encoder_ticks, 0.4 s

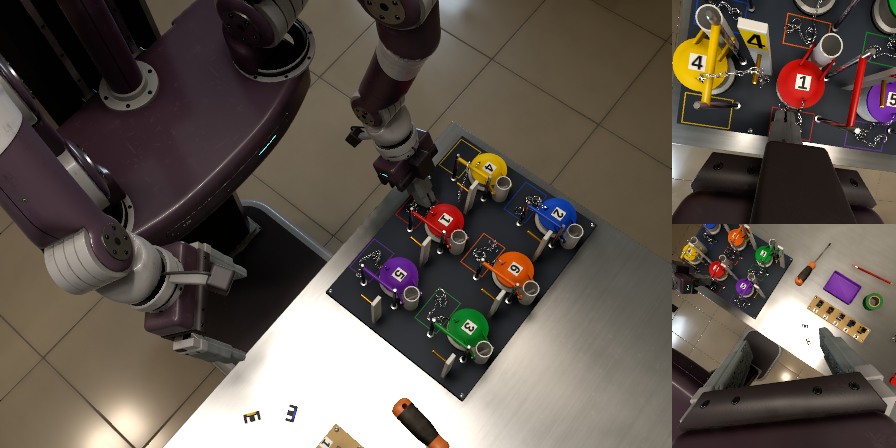R joints 9 -12 3 144 37 33 98, 324 -158 301, 33 28 -90, 69 -73 3, 94. L joints 11 19 61 115 -8 -41 -4, 338 225 24, 45 0 -89, 1 -100 0, 2. Torso joints 757. Base. Camera 616 -226 1121, -30 27 -92, 76 65 -6
2156,1910,2080,3687,2465,2428,3163,94,2177,2264,2740,3352,1961,1583,2003,2,757,0,0,2048

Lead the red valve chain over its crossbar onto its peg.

2156,1910,2080,3687,2465,2428,3163,94,2160,2164,2709,3446,1970,1589,2013,0,758,0,0,2048
